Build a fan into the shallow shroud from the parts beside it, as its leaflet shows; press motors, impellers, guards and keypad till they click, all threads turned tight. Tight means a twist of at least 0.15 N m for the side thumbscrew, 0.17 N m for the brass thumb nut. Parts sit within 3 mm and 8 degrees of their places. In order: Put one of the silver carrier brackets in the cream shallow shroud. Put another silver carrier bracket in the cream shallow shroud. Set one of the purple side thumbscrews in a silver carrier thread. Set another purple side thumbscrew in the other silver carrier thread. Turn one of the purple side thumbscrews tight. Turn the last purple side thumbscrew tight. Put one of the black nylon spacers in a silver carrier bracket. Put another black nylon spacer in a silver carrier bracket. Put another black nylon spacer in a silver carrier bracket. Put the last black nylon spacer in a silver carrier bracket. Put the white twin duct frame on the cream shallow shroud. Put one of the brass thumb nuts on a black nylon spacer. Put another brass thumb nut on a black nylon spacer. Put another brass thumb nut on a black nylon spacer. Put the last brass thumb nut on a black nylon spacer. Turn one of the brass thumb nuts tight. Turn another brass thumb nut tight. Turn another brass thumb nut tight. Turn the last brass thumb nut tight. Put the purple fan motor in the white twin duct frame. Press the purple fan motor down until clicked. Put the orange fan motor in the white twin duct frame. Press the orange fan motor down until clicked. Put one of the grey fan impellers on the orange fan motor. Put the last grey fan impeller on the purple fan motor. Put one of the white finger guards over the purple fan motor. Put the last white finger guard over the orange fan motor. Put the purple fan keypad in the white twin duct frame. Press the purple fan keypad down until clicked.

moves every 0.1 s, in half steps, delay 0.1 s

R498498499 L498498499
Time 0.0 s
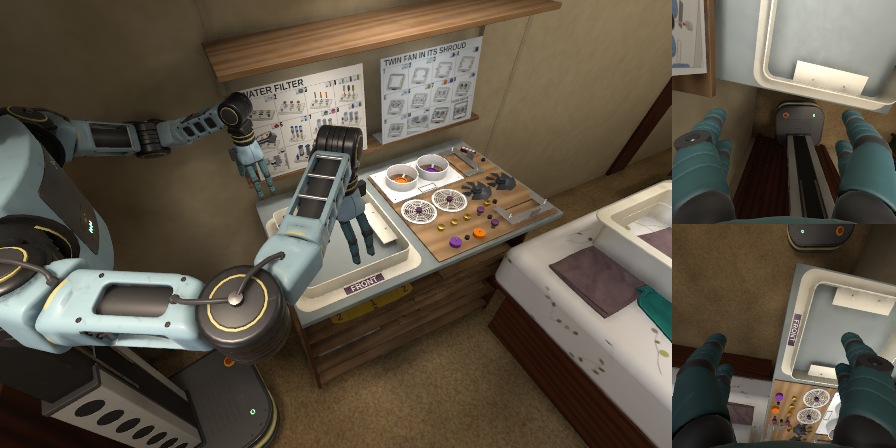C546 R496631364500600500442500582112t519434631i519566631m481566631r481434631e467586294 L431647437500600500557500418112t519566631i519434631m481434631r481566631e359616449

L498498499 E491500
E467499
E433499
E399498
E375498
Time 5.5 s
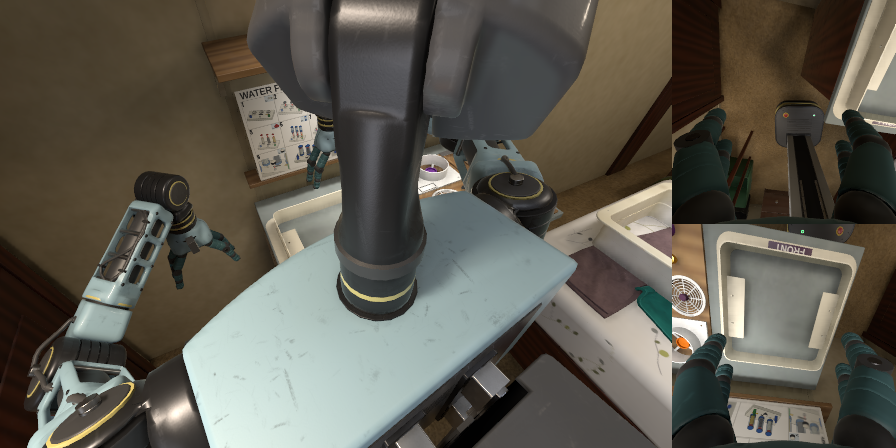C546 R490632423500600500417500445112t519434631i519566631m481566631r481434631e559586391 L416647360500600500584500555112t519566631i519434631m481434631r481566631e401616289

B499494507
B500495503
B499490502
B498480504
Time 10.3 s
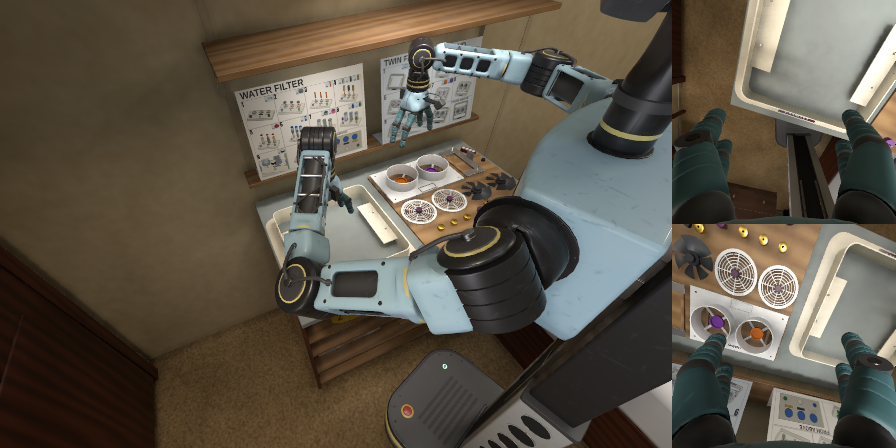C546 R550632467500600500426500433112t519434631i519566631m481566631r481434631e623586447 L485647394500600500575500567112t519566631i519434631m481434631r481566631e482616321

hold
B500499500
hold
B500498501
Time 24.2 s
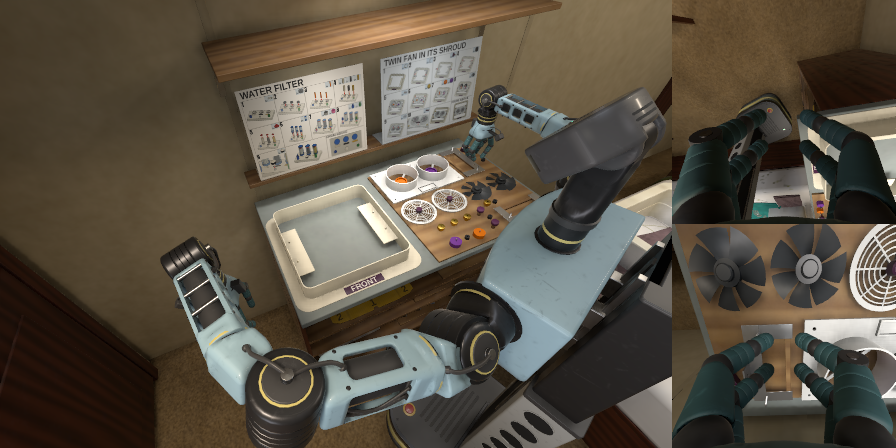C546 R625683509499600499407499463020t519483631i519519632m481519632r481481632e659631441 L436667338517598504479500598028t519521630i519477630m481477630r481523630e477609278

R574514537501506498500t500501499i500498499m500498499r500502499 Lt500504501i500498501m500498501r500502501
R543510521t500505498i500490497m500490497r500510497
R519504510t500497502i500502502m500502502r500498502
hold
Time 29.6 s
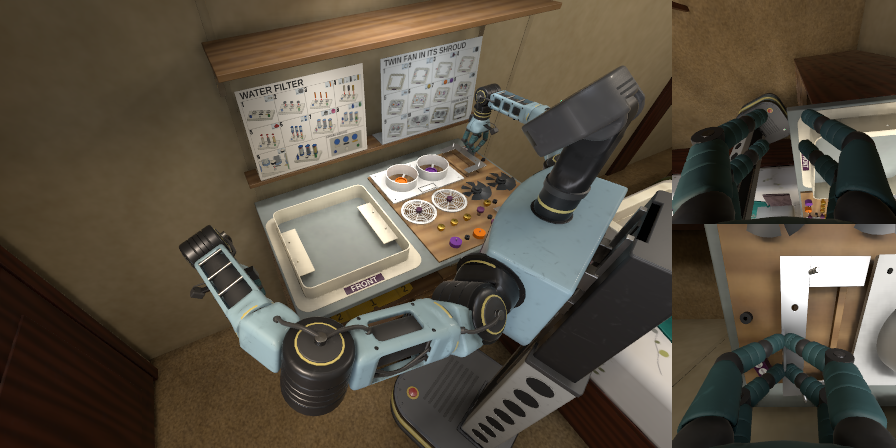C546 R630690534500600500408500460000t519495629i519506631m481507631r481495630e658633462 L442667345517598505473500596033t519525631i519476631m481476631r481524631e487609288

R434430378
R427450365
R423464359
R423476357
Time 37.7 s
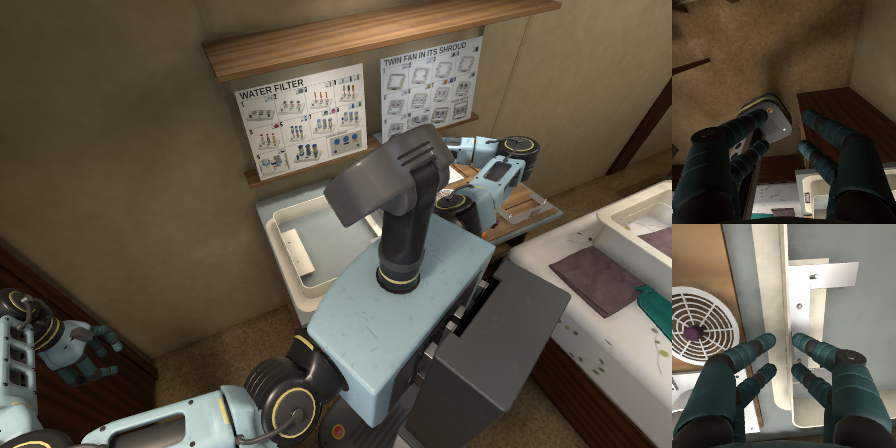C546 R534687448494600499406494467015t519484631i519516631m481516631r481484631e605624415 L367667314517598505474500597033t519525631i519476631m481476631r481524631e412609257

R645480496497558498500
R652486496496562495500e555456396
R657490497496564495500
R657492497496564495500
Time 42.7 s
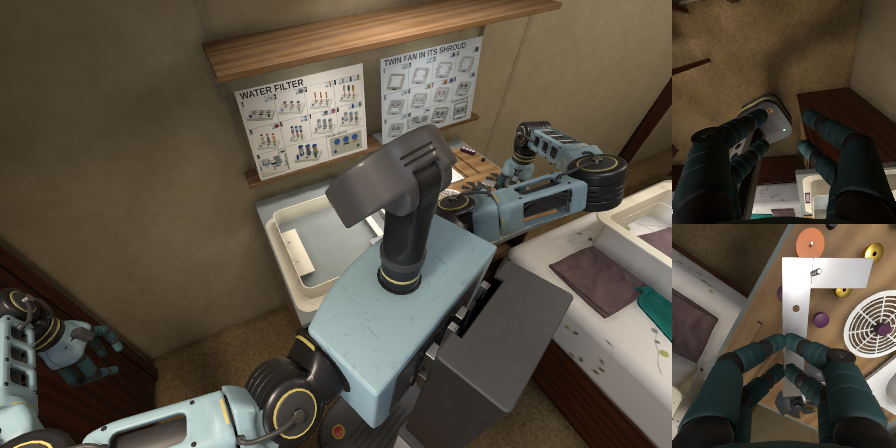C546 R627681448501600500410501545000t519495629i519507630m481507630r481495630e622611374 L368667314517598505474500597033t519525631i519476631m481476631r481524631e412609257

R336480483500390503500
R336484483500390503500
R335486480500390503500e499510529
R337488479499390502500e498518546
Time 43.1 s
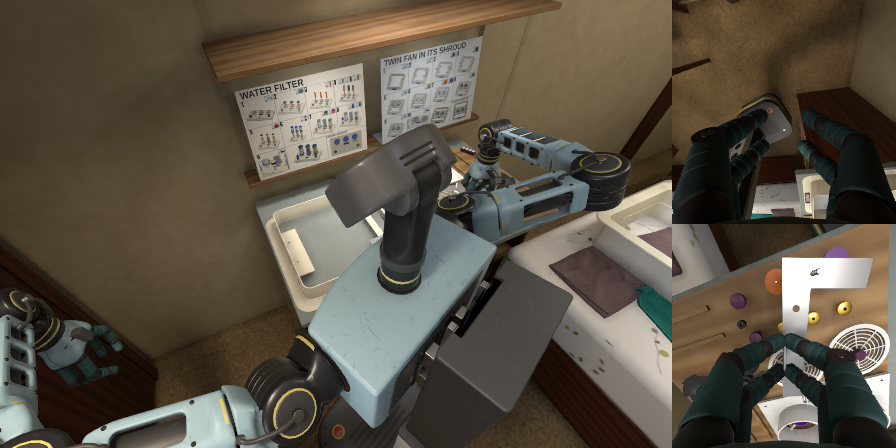C546 R599678445501600501402501483000t519495629i519507630m481507630r481495630e622609373 L368667314517598505474500597033t519525631i519476631m481476631r481524631e412609257

R337490479499390502500
R338490477498390503500
R338492477498390503500
R337494474498390503500
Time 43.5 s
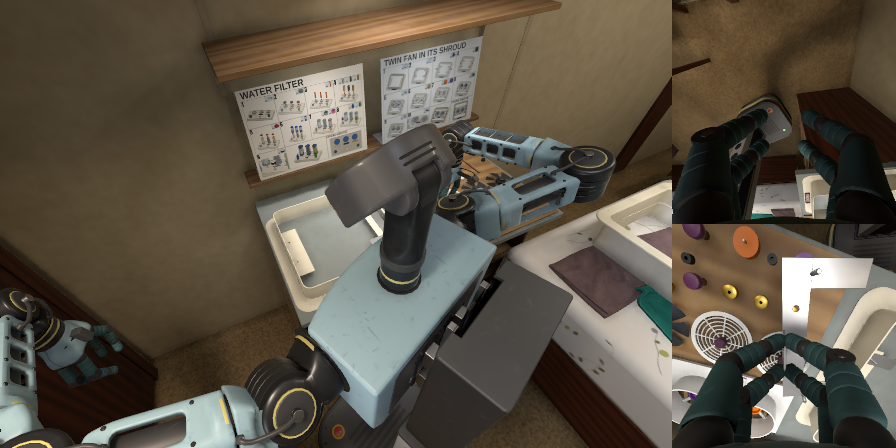C546 R572676442501600500431501427000t519495629i519507630m481507630r481495630e621612382 L368667314517598505474500597033t519525631i519476631m481476631r481524631e412609257

R337496474500390503500
R336496473500392503500
R337496471500392503500
R337498471499392502500
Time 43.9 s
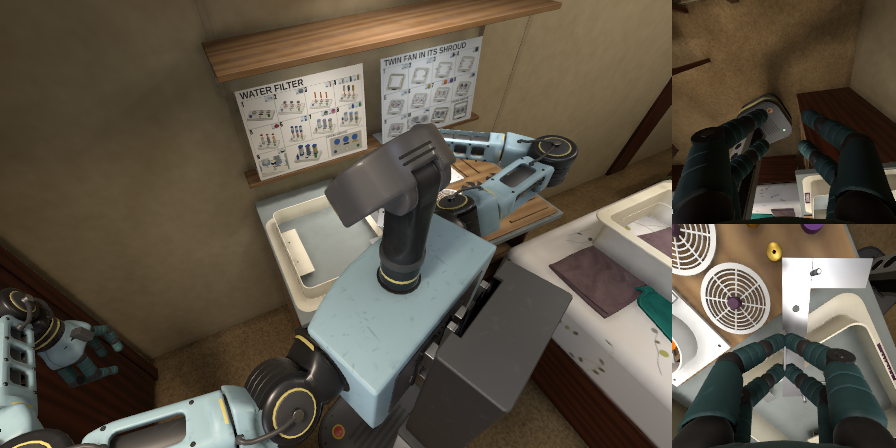C546 R545676438501600501487501401000t519495629i519507630m481507630r481495630e615617401 L368667314517598505474500597033t519525631i519476631m481476631r481524631e412609257

R338498470498390503500t500529480i500458460m500457459
R337500469498390503500
R337502469500390503500e350564598
R336502466500392503500e334556579
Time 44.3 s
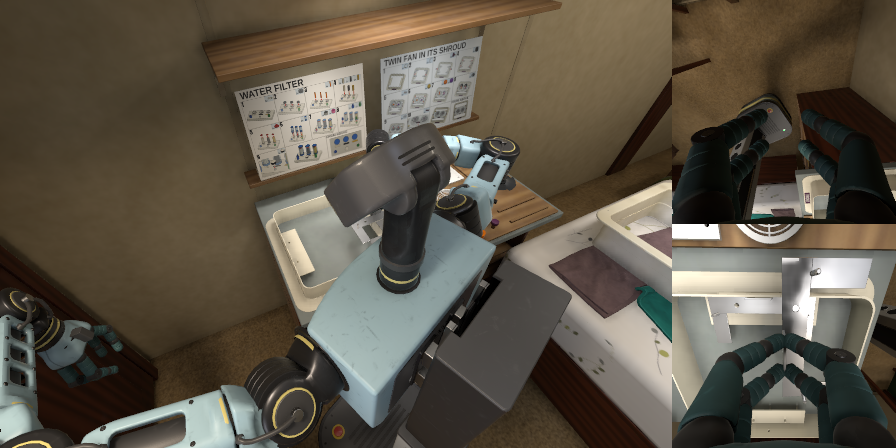C546 R518676433501600500549499413000t519495629i519507630m481506630r481495630e596628423 L368667314517598505474500597033t519525631i519476631m481476631r481524631e412609257

R336502466500392503500e332544559
R337504461500392503500e329534540
R338508460500392503500
R339510458502394501500
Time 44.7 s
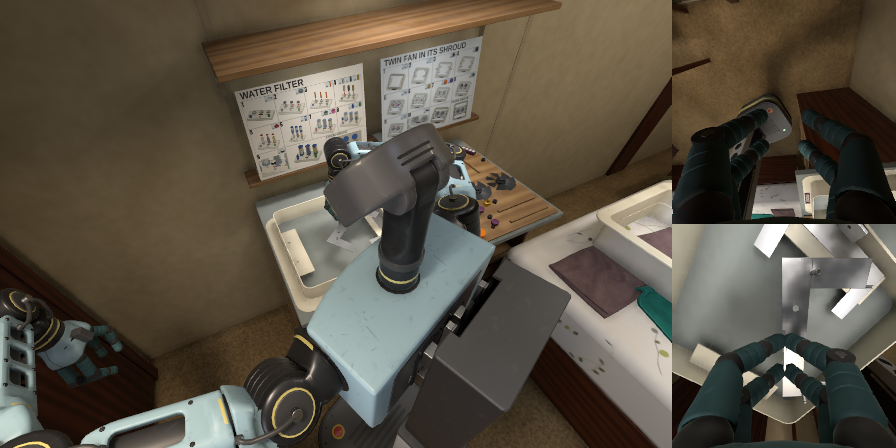C546 R490677427500600500591499459000t519495629i519507630m481506630r481495630e568637434 L367667314517598505474500597033t519525631i519476631m481476631r481524631e412609257

R342512458502396501500
R347516454500402503500
R367520451500416503500
R393526453502434504500
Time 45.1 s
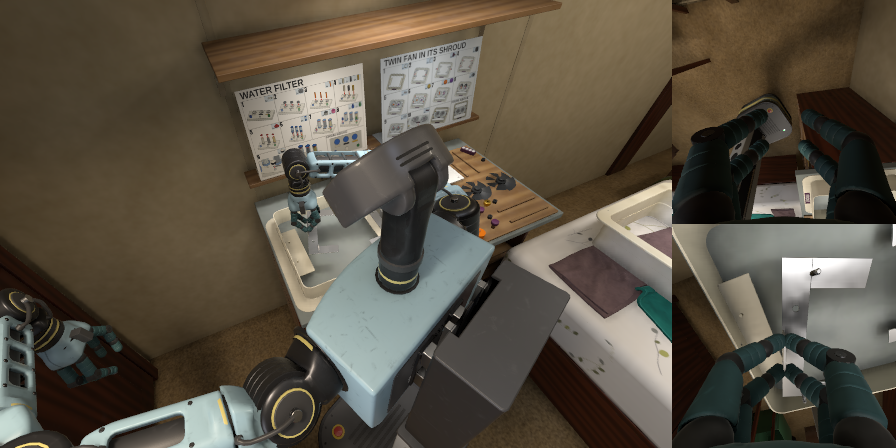C546 R463680420501600499599499517000t519495629i519507630m481506630r481495630e540639433 L367667314517598505474500597033t519525631i519476631m481476631r481524631e412609256

R433538463502458504500
R465548477
R490538490
Rt500528481i500458459
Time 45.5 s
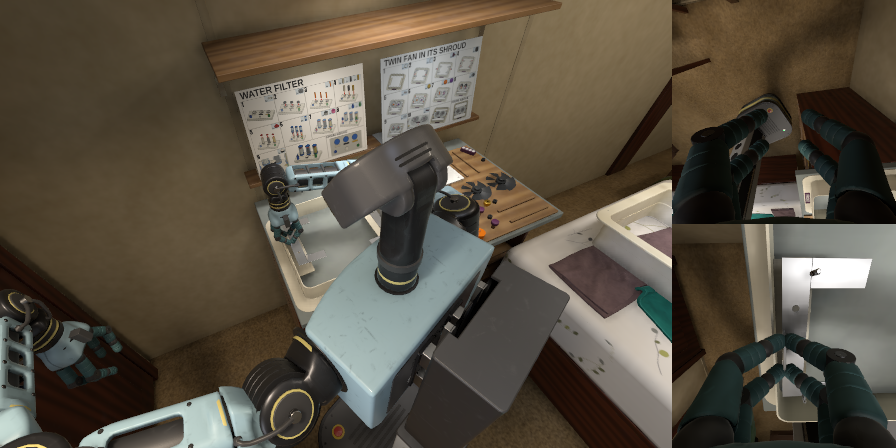C546 R451686413500600500592500540000t519495629i519507630m481506630r481495630e527640428 L367667314517598505474500597033t519525631i519476631m481476631r481524631e412609256

R502504501
R503500500
hold
hold
R498506499501500498500
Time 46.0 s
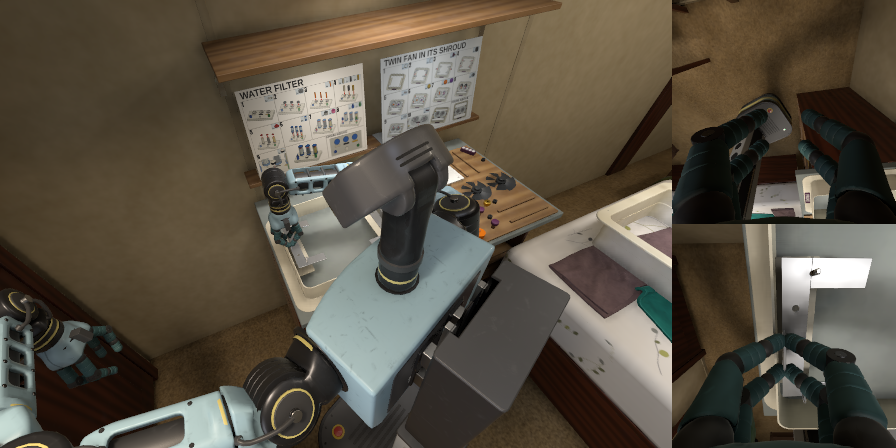C546 R451688413500600500592500540000t519495630i519507630m481506630r481495630e526641428 L367667314517598505474500597033t519525631i519476631m481476631r481524631e412609256

R494514498502498494500
R491522496502498491500
R491524496502498491500
R494522498502500494500
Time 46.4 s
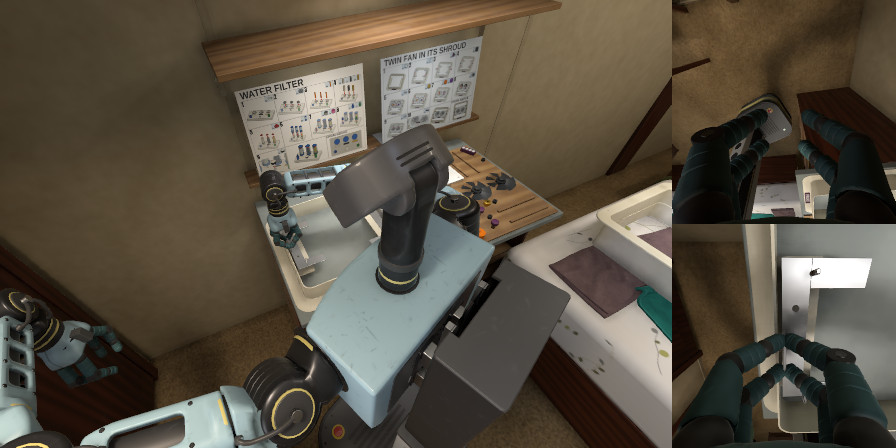C546 R450690413502600501591497541000t519495630i519507630m481506630r481495630e524642426 L367667314517598505474500597033t519525631i519476631m481476631r481524631e412609256

R498516499
hold
hold
hold
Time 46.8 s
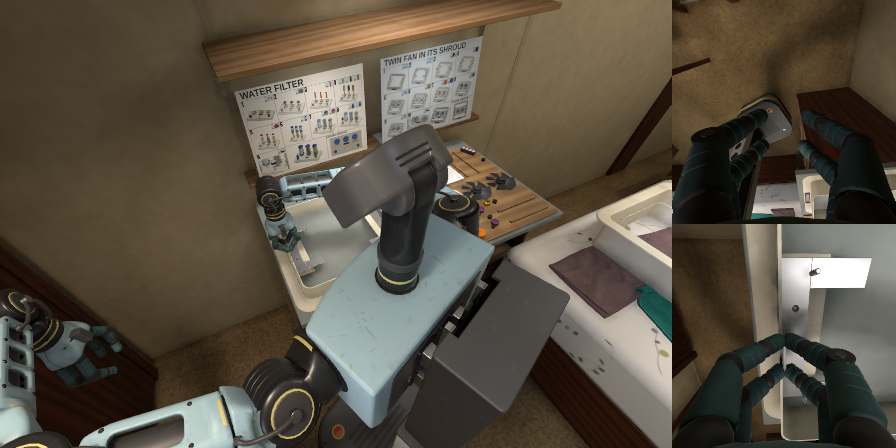C546 R449693413505600502591495541000t519495629i519507630m481507630r481495630e522643425 L367667314517598505474500597033t519525631i519476631m481476631r481524631e412609256

hold
R503498500
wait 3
R503502500500502500500t500518490i500470478m500469478r500529479
R503504500500504500500t500503499i500494498m500494498r500506498
R503504500500502500500t500498500i500502500m500502500r500498500
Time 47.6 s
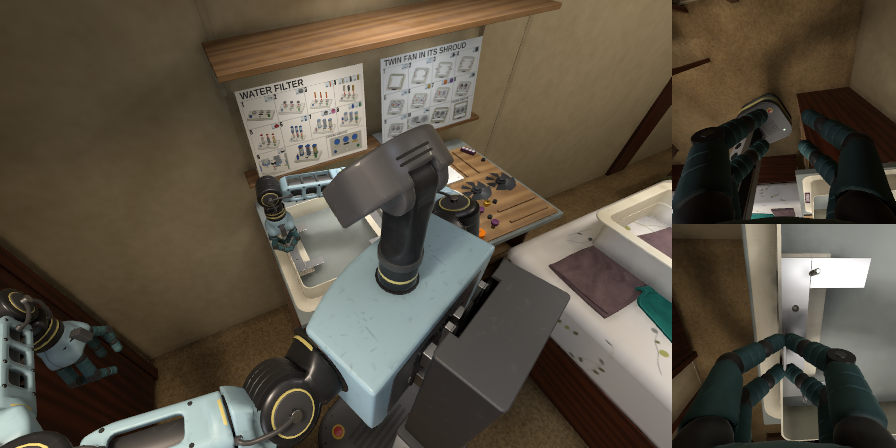C546 R449693413505600501592495540000t519494630i519508630m481508631r481495630e522643425 L367667314517598505474500597033t519525631i519476631m481476631r481524631e412609256

R503504500500498500500t500496500i500503500m500503500r500496500
Rt500494500i500504499m500504499r500492500
Rt500492501i500504499m500504499r500490501
Rt500492501i500504499r500489502
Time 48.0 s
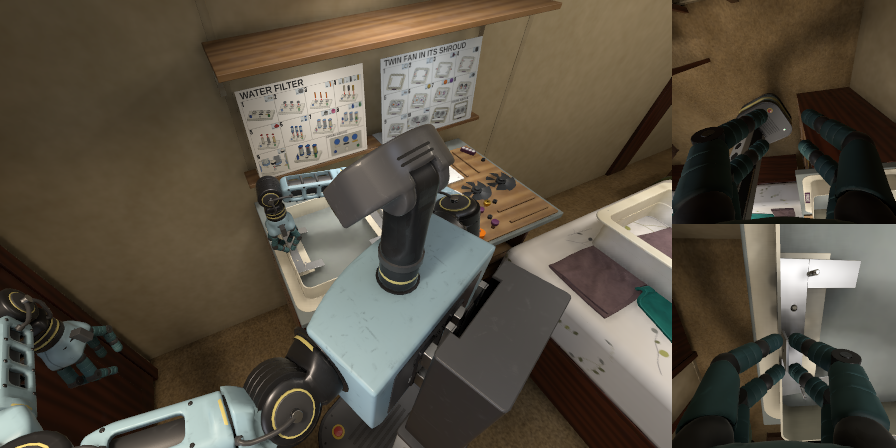C546 R449693413505600501591495541006t519490630i519513631m481513631r481492629e522643425 L367667314517598505474500597033t519525631i519476631m481476631r481524631e412609257

Rt500496501i500502500r500494501
Rt500499501i500500501r500499501
hold
Rt500501500
Rr500501500
hold
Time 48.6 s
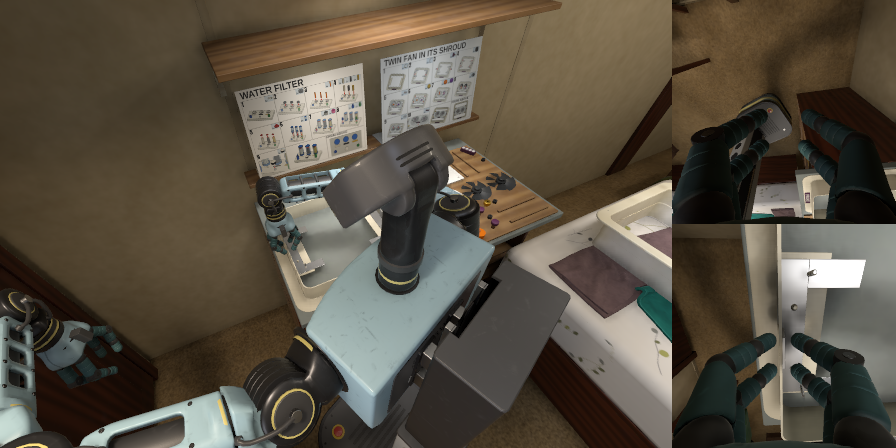C546 R449694413505600501591495541013t519485631i519514631m481515631r481485631e522643425 L367667314517598505474500597033t519525631i519476631m481476631r481524631e412609256

hold
R504498501
R506498502
hold
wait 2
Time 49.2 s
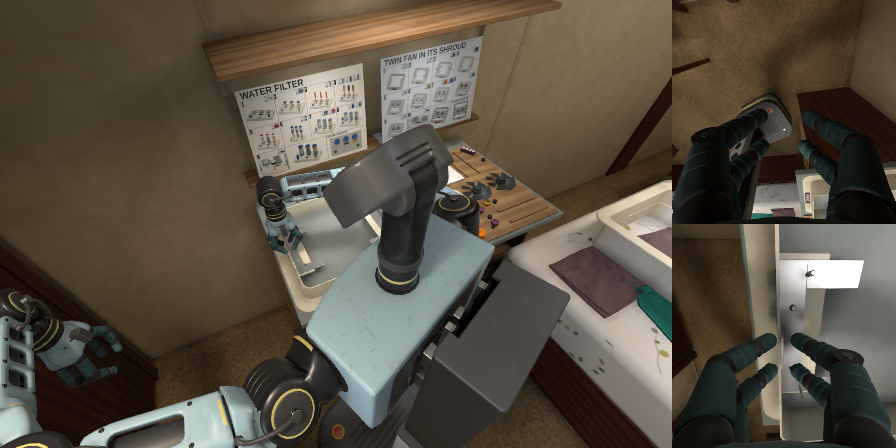C546 R449693413505600501591495541013t519485631i519514631m481515631r481485631e522643425 L367667314517598505474500597033t519525631i519476631m481476631r481524631e412609256

R506478499t500494500i500506500m500506501r500494500
R511454498499504504500t500490500i500510500m500510501r500490500
R534434501493520512500
R562430504485540524500
R591440505473562533500
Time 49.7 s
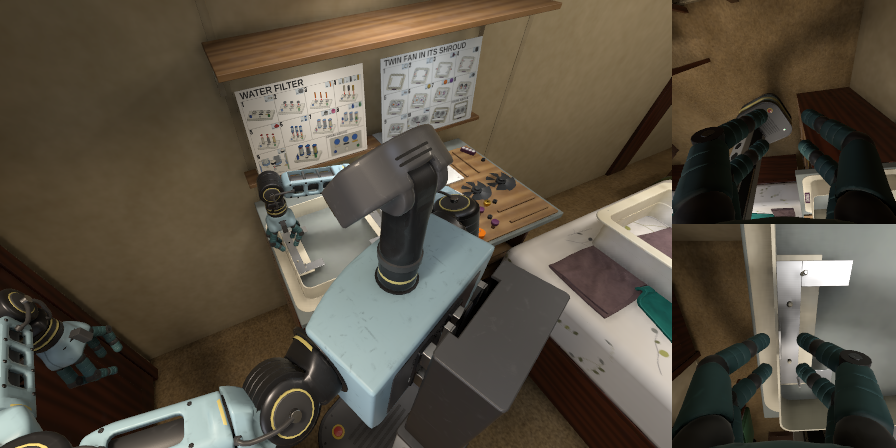C546 R451688413503600501592497538029t519477631i519522631m481522631r481478631e525641427 L367667314517598505474500597033t519525631i519476631m481476631r481524631e412609256

R611456505463576537500
R622472506453582537500
R625482506445582537500
R628490505439580532500
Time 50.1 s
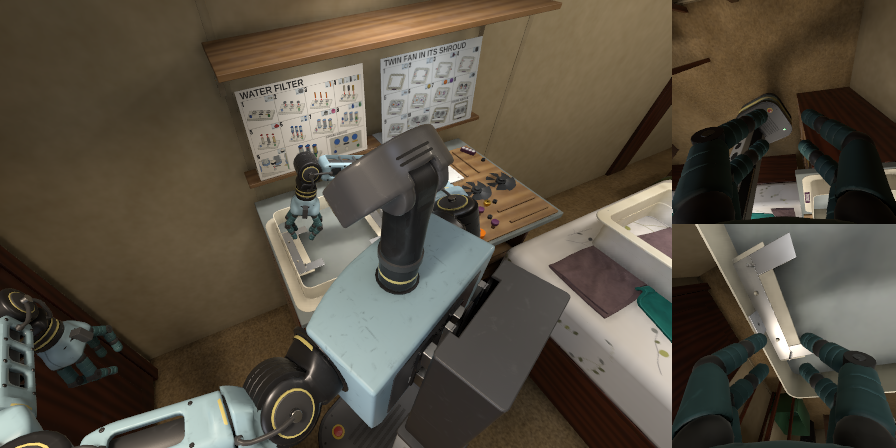C546 R467679413479597486598521498033t519475631i519524631m481525632r481475631e552643434 L368667314517598505474500597033t519525631i519476631m481476631r481524631e412609256

R631498505434576528500
R635504503428572524500
R638510502425568521500
R635514506427560518500
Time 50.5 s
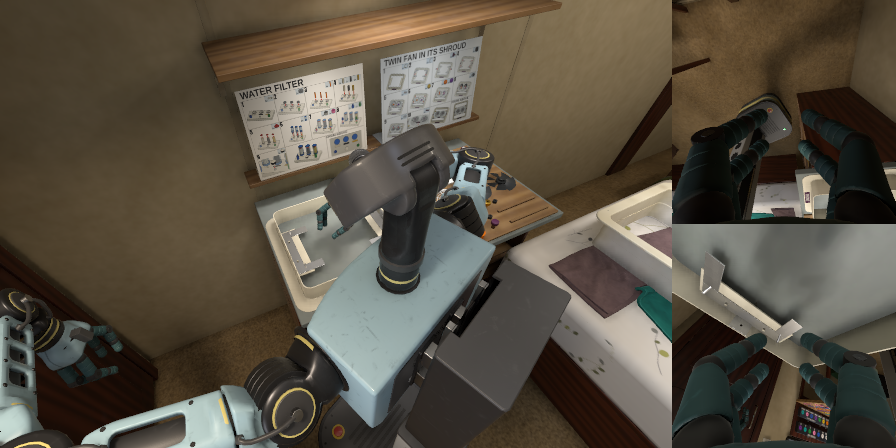C546 R487678414452582468581526448033t519475631i519524631m481525632r481475631e590636426 L368667314517598505474500597033t519525631i519476631m481476631r481524631e412609257

R630518509435552514500e584388403
R612520511450538510500
R590518510465524507500
R558514506482512504500
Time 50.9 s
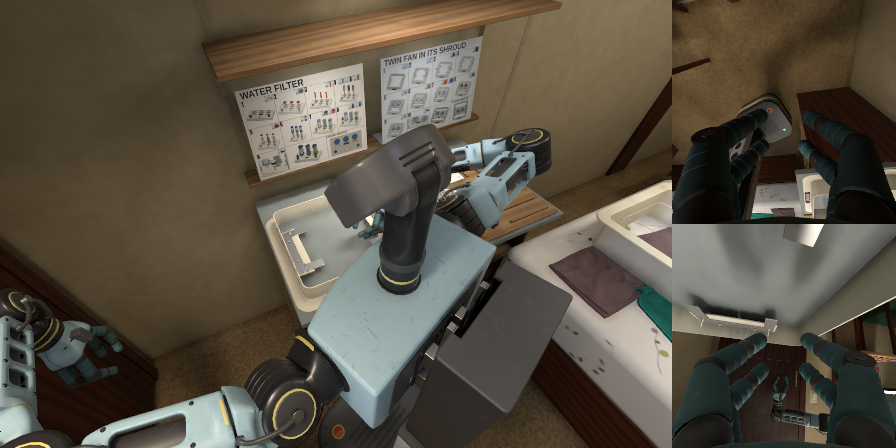C546 R509681414434562457559506419033t519475631i519524631m481525632r481475631e609616409 L368667314517598505474500597033t519525631i519476631m481476631r481524631e412609257

hold
hold
hold
hold
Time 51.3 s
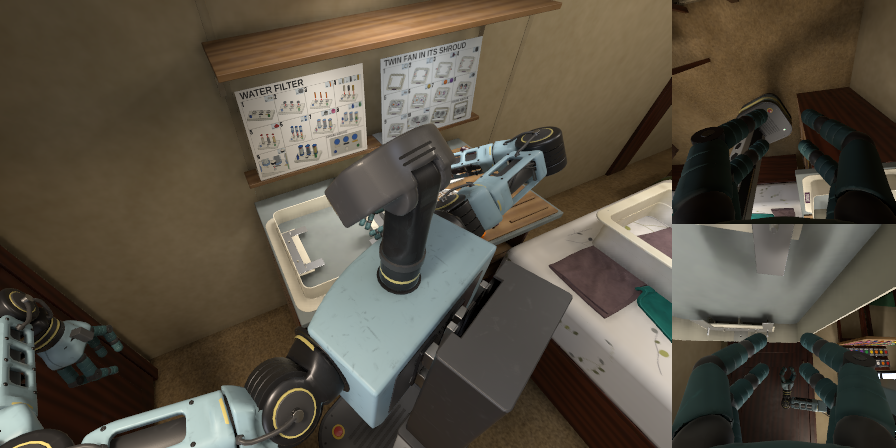C546 R516682415431557456554501416033t519475631i519524631m481525632r481475631e611613405 L368667314517598505474500597033t519525631i519476631m481476631r481524631e412609257

hold
hold
R501500498
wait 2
R501500498 B499498499
B497491498
B495480495
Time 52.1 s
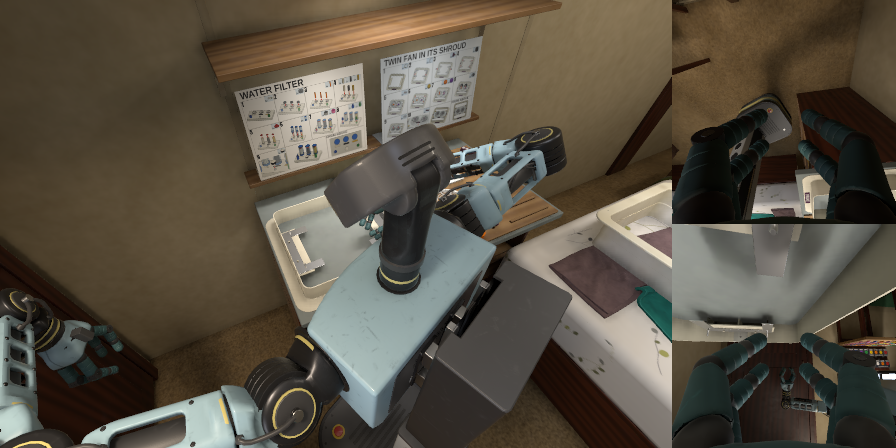C546 R516682415431557456554501416033t519475631i519524631m481525632r481475631e611613405 L368667315517598505474500597033t519525631i519476631m481476631r481524631e412609257

B492469492
B488460489
B485452488
B483445486
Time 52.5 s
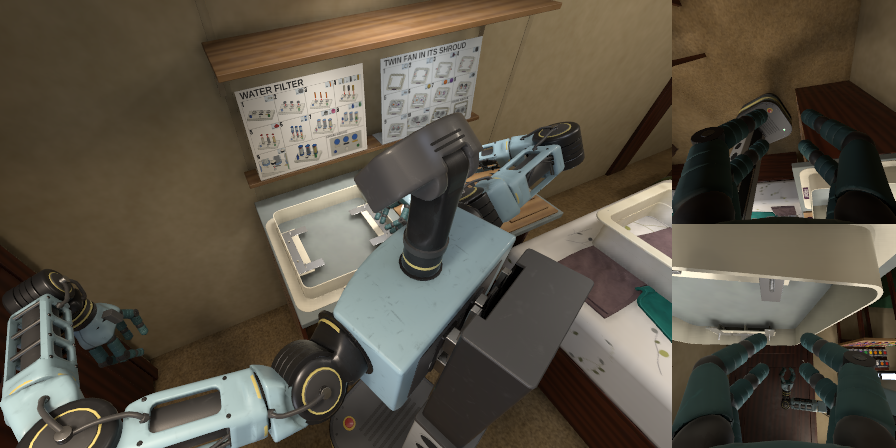C546 R531683422430557458552500415033t519475631i519524631m481525632r481475631e623613409 L380667326517598504477500597033t519525631i519476631m481476631r481524631e421609265

R502498497 B482439484
B481435483
B480433482
B479432482
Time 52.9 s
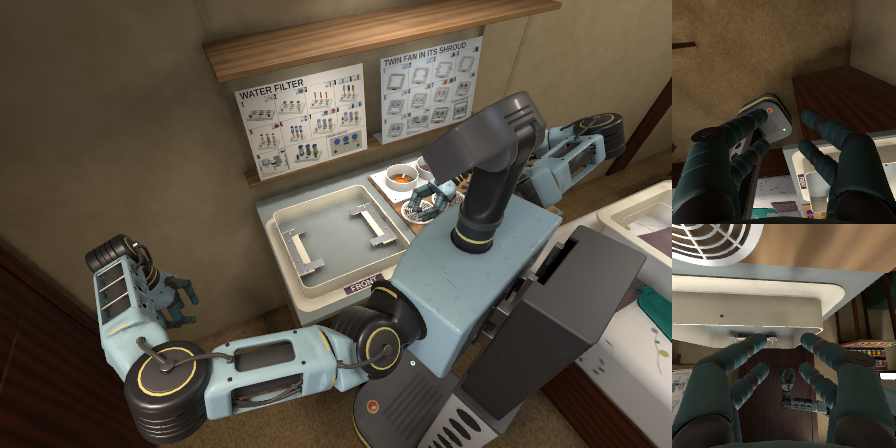C546 R559682434428557461548501412033t519475631i519524631m481525632r481475631e650613417 L405667344517598504481500598033t519525631i519476631m481476631r481524631e442609282

B480433482
B481436484
B482441485
B484447486
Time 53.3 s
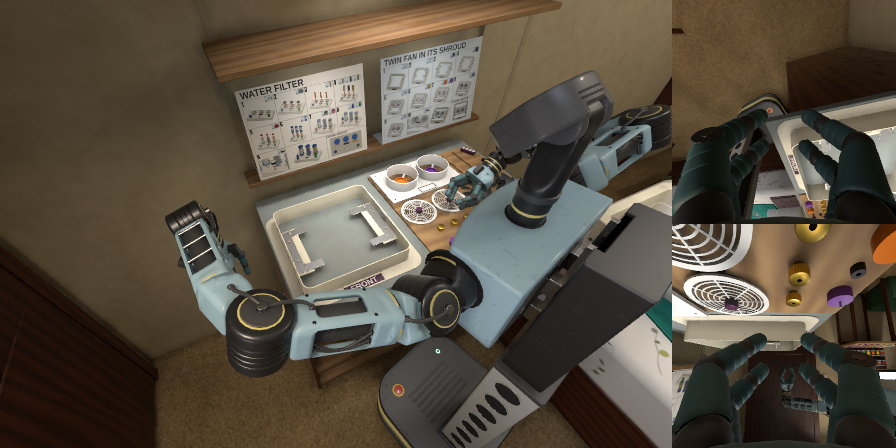C546 R591682446426557464544501410033t519475631i519524631m481525632r481475631e681613424 L432667364517598503486500599033t519525631i519476631m481476631r481524631e466609300

B486454488
B489463490
B492473493
B495483495
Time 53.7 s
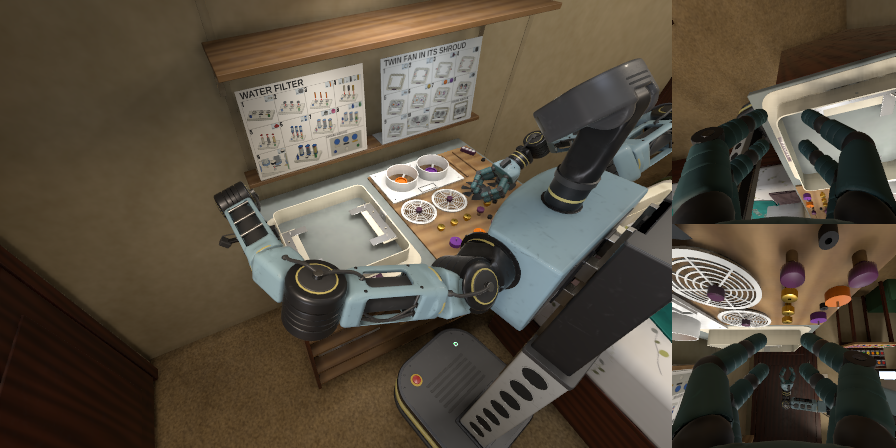C546 R612683453425557467541501409033t519475631i519524631m481525632r481475631e703613428 L451667376517599502489500599033t519525631i519476631m481476631r481524631e484609311

hold
hold
hold
hold
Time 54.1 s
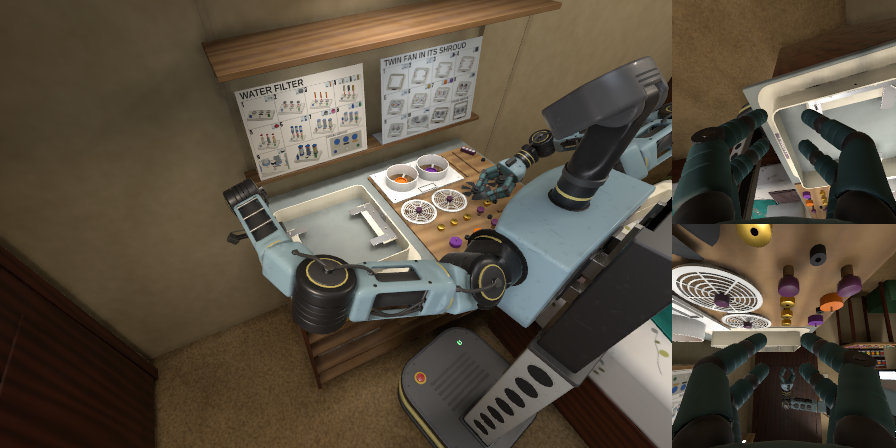C546 R615682453425557467540501408033t519475631i519524631m481525632r481475631e708613429 L453667378517598502490500599033t519525631i519476631m481476631r481524631e487609314

hold
R505504498
R503520495
R500542491
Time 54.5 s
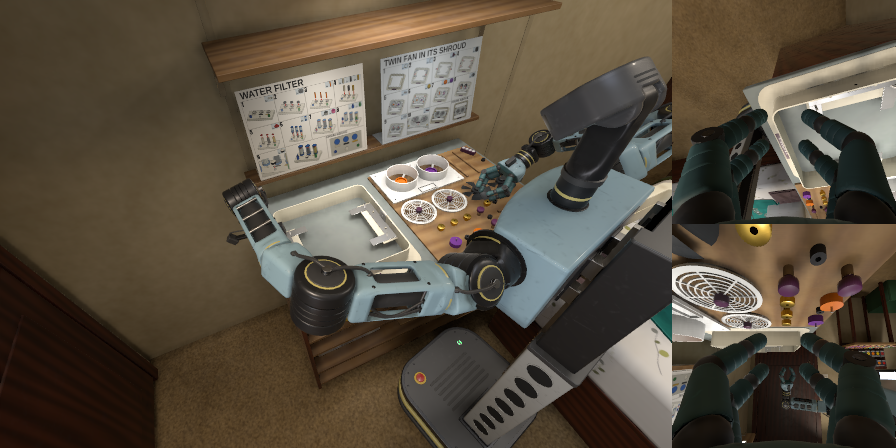C546 R615683453425557467540501408033t519475631i519524631m481525632r481475631e708613429 L453667378517598502490500599033t519525631i519476631m481476631r481524631e487609314

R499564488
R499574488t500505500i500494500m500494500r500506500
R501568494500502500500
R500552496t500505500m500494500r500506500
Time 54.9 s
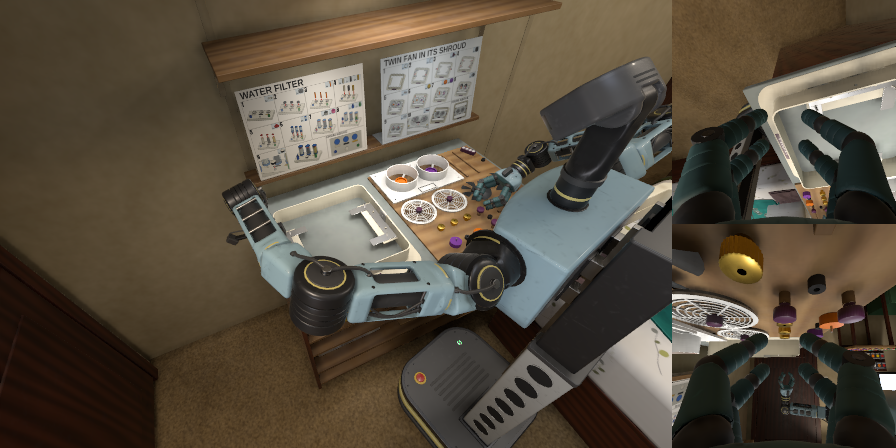C546 R615693452425557467540500408028t519478631i519522631m481522632r481478631e707616432 L453667378517598502490500599033t519525631i519476631m481476631r481524631e487609314

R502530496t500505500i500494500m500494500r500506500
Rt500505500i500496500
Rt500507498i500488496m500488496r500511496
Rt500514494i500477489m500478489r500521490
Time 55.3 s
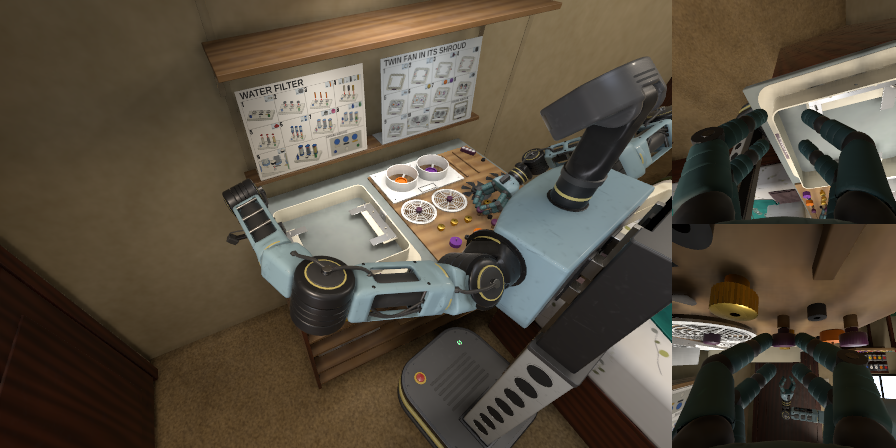C546 R615698452424557468539501408020t519482631i519518632m481516631r481484631e706619435 L453667378517598502490500599033t519525631i519476631m481476631r481524631e487609314

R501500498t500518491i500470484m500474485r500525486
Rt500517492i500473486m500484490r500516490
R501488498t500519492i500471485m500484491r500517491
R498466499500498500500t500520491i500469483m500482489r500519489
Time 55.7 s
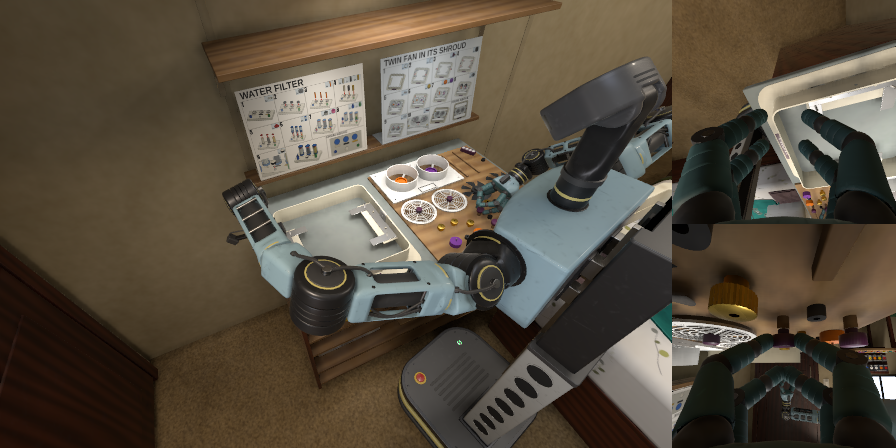C546 R615698452424557468539500408017t519483630i519517631m481505627r481494627e706619435 L453667378517598502490500599033t519525631i519476631m481476631r481524631e487609314

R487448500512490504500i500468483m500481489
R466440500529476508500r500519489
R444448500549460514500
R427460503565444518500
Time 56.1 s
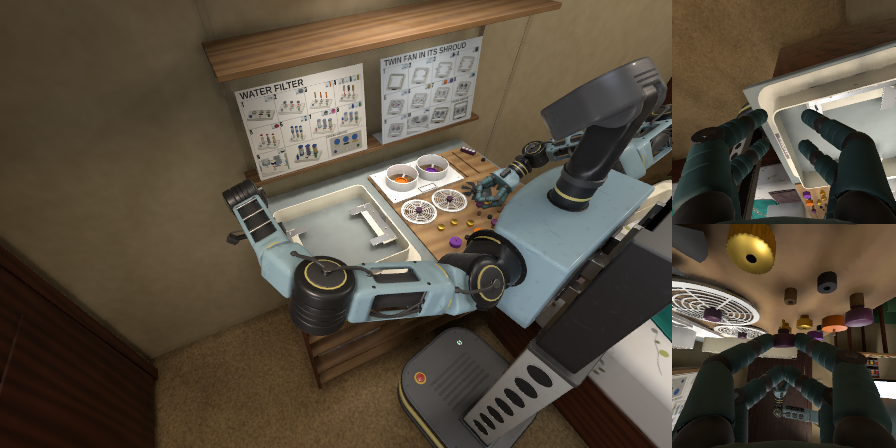C546 R612690452426558467547510412017t519484630i519516631m481505627r481494627e706617433 L453667378517598502490500599033t519525631i519476631m481476631r481524631e487609314

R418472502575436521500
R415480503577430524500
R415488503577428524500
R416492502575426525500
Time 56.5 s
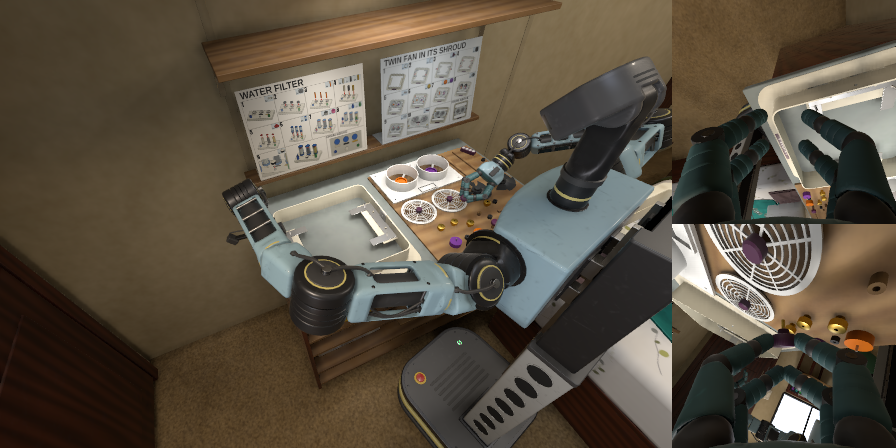C546 R598686452431564466570548448017t519484630i519516631m481505627r481494627e703624440 L453667378517598502490500599033t519525631i519476631m481476631r481524631e487609314

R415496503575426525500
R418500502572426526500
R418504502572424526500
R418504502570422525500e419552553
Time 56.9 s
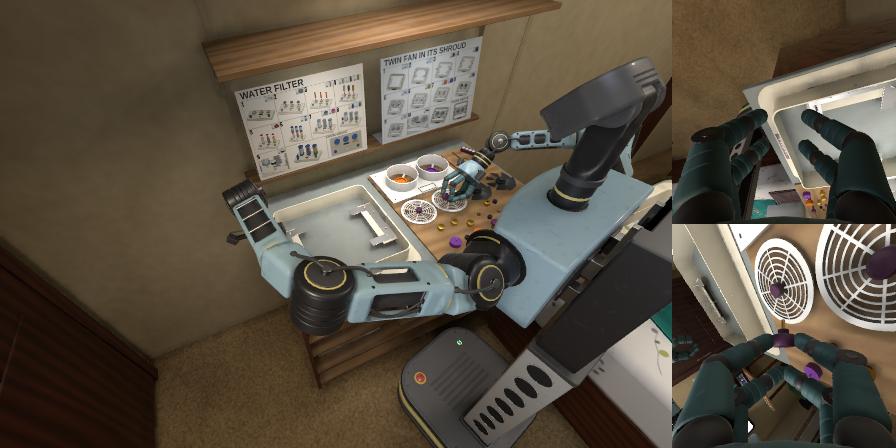C546 R584686453437569465572570506017t519484630i519516631m481505627r481494627e693636450 L453667378517598502490500599033t519525631i519476631m481476631r481524631e487609314

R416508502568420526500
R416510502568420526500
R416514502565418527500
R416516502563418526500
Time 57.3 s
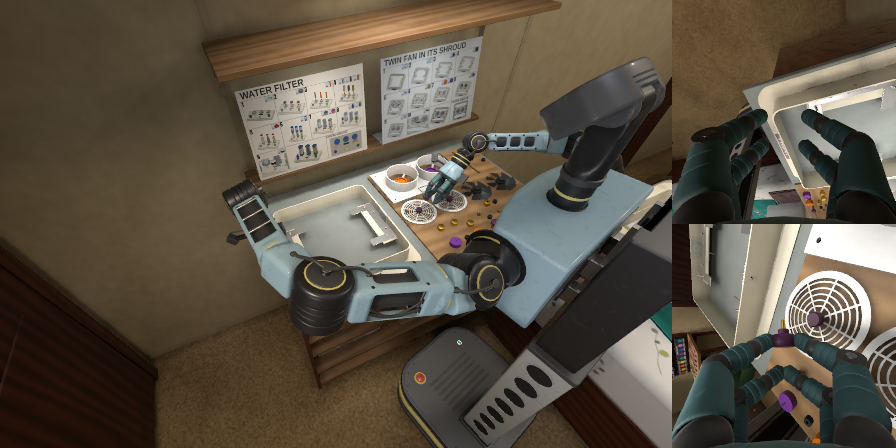C546 R569688453443573464544565562017t519484630i519516631m481505627r481494627e678644458 L453667378517598502490500599033t519525631i519476631m481476631r481524631e487609314

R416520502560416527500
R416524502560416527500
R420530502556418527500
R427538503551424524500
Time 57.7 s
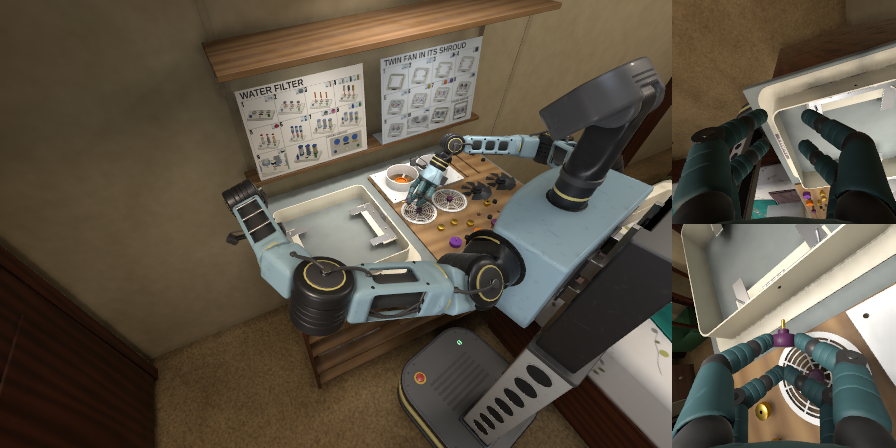C546 R555691453449578463495540592017t519484630i519516631m481505627r481494627e661651463 L453667378517598502490500599033t519525631i519476631m481476631r481524631e487609314

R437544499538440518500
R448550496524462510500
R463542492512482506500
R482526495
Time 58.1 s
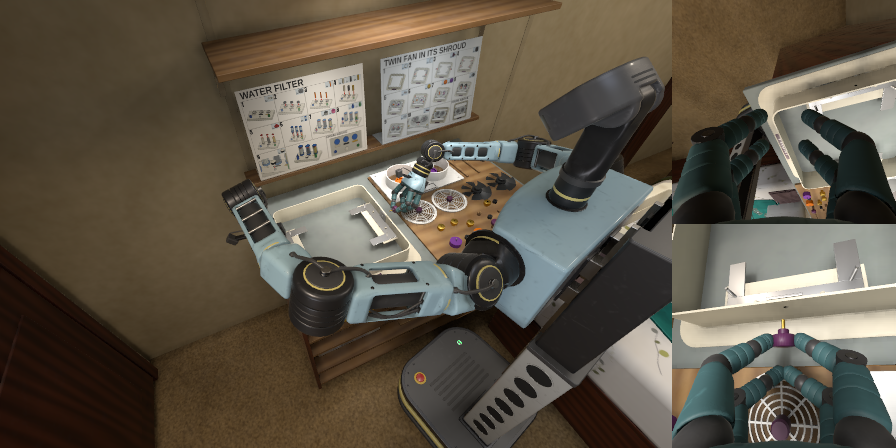C546 R543699453454581463461519590017t519484630i519516631m481505627r481494627e646654463 L453667378517598502490500599033t519525631i519476631m481476631r481524631e487609313

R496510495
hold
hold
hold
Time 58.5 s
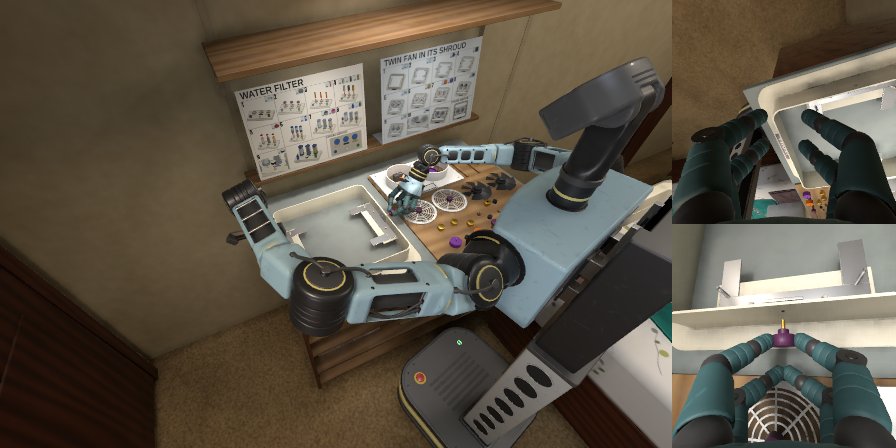C546 R542701452453581464460517590017t519484630i519516631m481505627r481494627e644655462 L453667378517598502490500599033t519525631i519476631m481476631r481524631e487609313

R496498498499502502500t500518493i500470484m500483490r500517490
R492496498498504504500t500516494i500473487m500486493r500514493
R487496495t500514495i500476489m500489494r500511494
R488498494t500513496i500478491m500491496r500509496
R488498494t500512496i500479491m500492496r500508496
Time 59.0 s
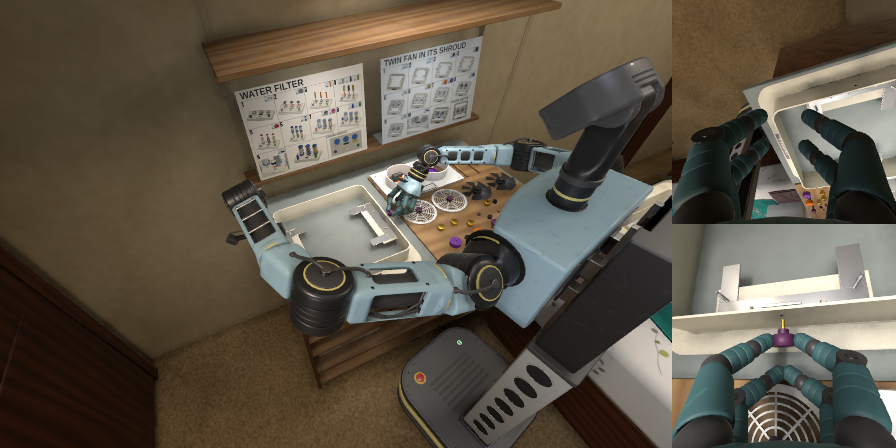C546 R540701452452580464461517591017t519483630i519516631m481505627r481494627e643656462 L453667378518598502490500599033t519525631i519476631m481476631r481524631e487609313

R488498494i500481492m500493497r500507497
R492498494t500511496
Ri500482492m500494497r500506497
Rt500510497i500482493
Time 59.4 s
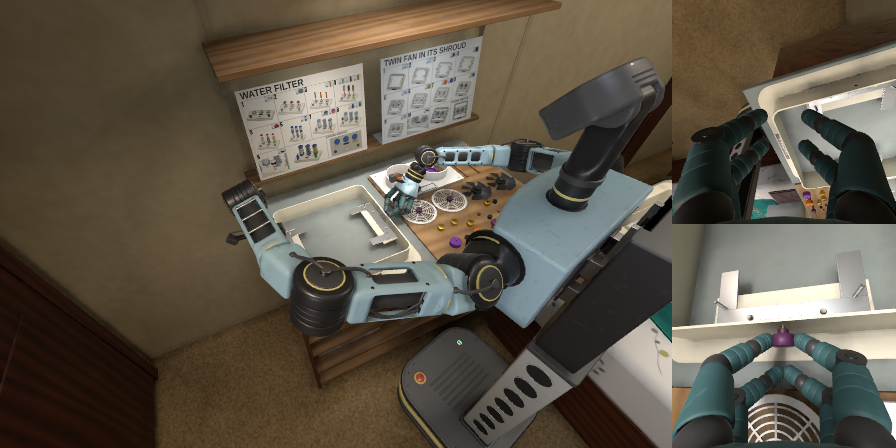C546 R538701451451580464461517591018t519483631i519516631m481505628r481494628e641656462 L453667377518598502490500599033t519525631i519476631m481476631r481524631e487609313

hold
hold
R503502499522500509500i500483494m500495498r500505498
R504502497546500519500
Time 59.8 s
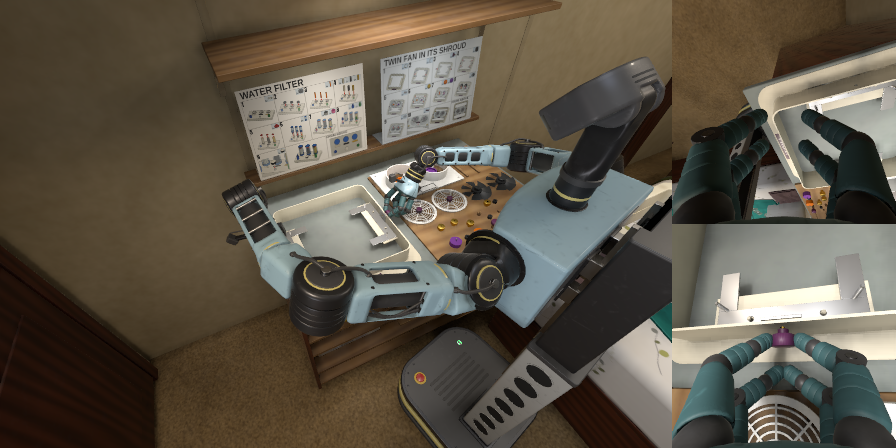C546 R538701451451580464461517591018t519483631i519516631m481506628r481494628e641656462 L453667378518598502490500599033t519525631i519476631m481476631r481524631e487609314

R504504497577500531500
R505504496592500539500i500483493
R502502496592500539500
R500500496577500533500
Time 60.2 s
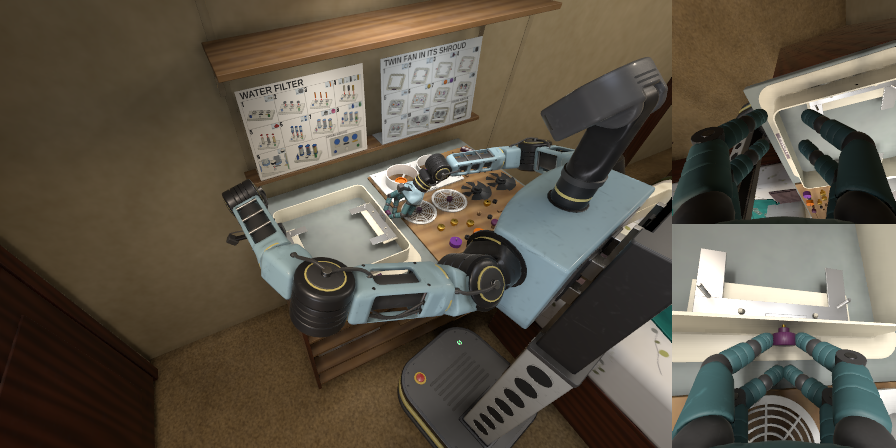C546 R538701452437578499463471588019t519483630i519518632m481506628r481493628e647655462 L453667377518598502490500599033t519525631i519476631m481476631r481524631e487609314

R499496497536500517500
R500498500494500499500
R501500503454500481500
R500500504432500471500
